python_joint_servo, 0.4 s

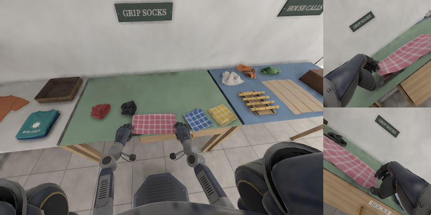R joints -9 -30 -1 101 43 4 -40, 414 -142 833, 59 11 -80, 80 6 60, 32, tips 15 24 124, 21 70 125, 4 70 125, -13 70 121, -27 73 109. L joints 16 -24 -6 99 79 -24 -86, 436 151 835, 56 -19 -81, -79 17 -59, 32, tips 15 -23 125, 21 -70 125, 4 -70 125, -13 -71 122, -27 -73 109. Torso joints 637. Base. Camera 106 -8 1491, 61 -7 -79, -12 -99 0
right.servo_j([-0.151, -0.521, -0.021, 1.764, 0.759, 0.065, -0.699])
right.gripper.move(0.032)
right.move_thumb(0.015, 0.024, 0.124)
right.move_index(0.021, 0.070, 0.125)
right.move_middle(0.004, 0.070, 0.125)
right.move_ring(-0.013, 0.070, 0.121)
right.move_little(-0.027, 0.073, 0.109)
left.servo_j([0.274, -0.425, -0.101, 1.735, 1.387, -0.426, -1.499])
left.gripper.move(0.032)
left.move_thumb(0.015, -0.023, 0.125)
left.move_index(0.021, -0.070, 0.125)
left.move_middle(0.004, -0.070, 0.125)
left.move_ring(-0.013, -0.071, 0.122)
left.move_little(-0.027, -0.073, 0.109)
torso.move(0.637)
base.move(0.000, 0.000, 0.000)

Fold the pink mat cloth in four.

right.servo_j([-0.511, -0.559, 0.126, 1.681, 0.792, 0.326, -0.610])
right.move_thumb(0.015, 0.023, 0.125)
right.move_middle(0.004, 0.071, 0.125)
right.move_little(-0.027, 0.072, 0.109)
left.servo_j([0.278, -0.421, -0.074, 1.727, 1.410, -0.455, -1.520])
